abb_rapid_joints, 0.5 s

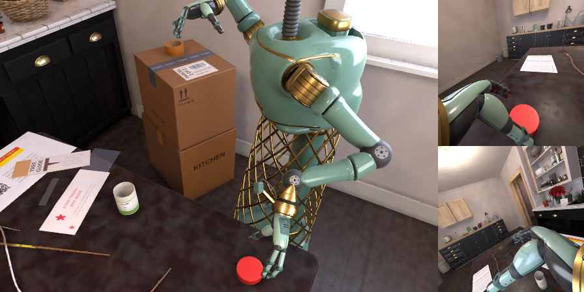R joints 147 33 83 120 73 37 -30, 331 86 1250, 6 94 -34, 100 -5 6, 81, tips 13 -10 103, 18 89 104, 3 90 105. L joints 125 133 29 126 0 61 -50, 283 441 822, 60 0 -80, 0 -100 0, 81, tips 13 10 103, 18 -88 105, 3 -89 105. Torso joints 674. Camera 494 819 1530, -21 -73 -65, -96 27 0
T_ROB_R: MoveAbsJ [146.9,32.5,82.5,120.4,73.4,37.2,-30.2], vmax, fine, tool0;
T_ROB_R: g_MoveTo 80.6;
T_ROB_R: Set_thumb [12.6,-10.3,103.3];
T_ROB_R: Set_index [17.8,89.0,104.3];
T_ROB_R: Set_middle [3.4,89.6,105.3];
T_ROB_L: MoveAbsJ [125.4,133.3,28.6,126.1,0.4,60.9,-49.7], vmax, fine, tool0;
T_ROB_L: g_MoveTo 80.6;
T_ROB_L: Set_thumb [12.7,9.6,103.5];
T_ROB_L: Set_index [17.8,-88.0,104.5];
T_ROB_L: Set_middle [3.4,-89.1,105.2];
Set_torso [674.3];

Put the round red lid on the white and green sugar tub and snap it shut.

T_ROB_R: MoveAbsJ [147.0,32.6,82.6,120.5,73.4,37.2,-30.1], vmax, fine, tool0;
T_ROB_L: MoveAbsJ [137.0,132.2,14.7,114.4,-5.9,57.5,-45.7], vmax, fine, tool0;
T_ROB_L: g_MoveTo 80.0;
T_ROB_L: Set_thumb [12.8,8.2,103.6];
T_ROB_L: Set_index [17.8,-86.8,104.6];
T_ROB_L: Set_middle [3.4,-86.9,105.8];
